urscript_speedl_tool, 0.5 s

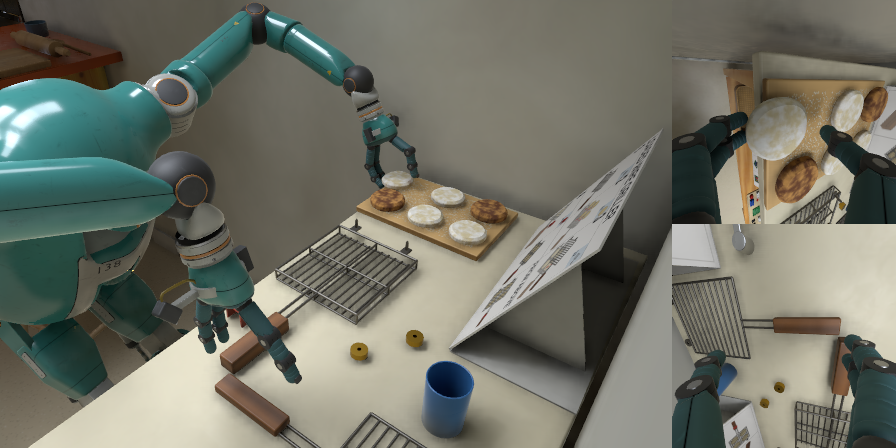R -107 494 445, 24 96 -13, -75 27 61, 126, tips 0 -75 146, 12 74 147, -12 74 147. L 146 577 1064, 41 85 -33, 67 -52 -53, 79, tips 0 49 145, 12 -48 147, -12 -48 147. Base. Camera 608, 0 56 83, 100 0 0

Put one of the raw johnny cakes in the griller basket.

speedl(in_tool([0.000, 0.000, 0.000, 0.00, 0.00, 0.00]), a=5) # right
rq_move(0) # right
set_thumb([0.000, 0.000, 0.000]) # right
set_index([0.000, 0.000, 0.000]) # right
set_middle([0.000, 0.000, 0.000]) # right
speedl(in_tool([0.001, 0.021, -0.007, -0.27, 0.00, -0.01]), a=5) # left
rq_move(94) # left
set_thumb([0.000, 0.000, 0.000]) # left
set_index([0.000, 0.000, 0.000]) # left
set_middle([0.000, 0.000, 0.000]) # left
set_base([0.000, 0.000, 0.000])
